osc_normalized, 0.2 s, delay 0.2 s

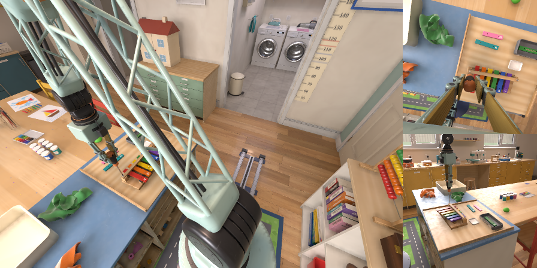R 645 -111 1011, 0 0 -100, 8 -100 0, 32. Camera 17 136 1648, 32 -65 -69, -90 -44 0

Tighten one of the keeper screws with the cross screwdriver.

[-0.008, 0.002, -0.001, 0.000, 0.000, 0.471, 1.00]
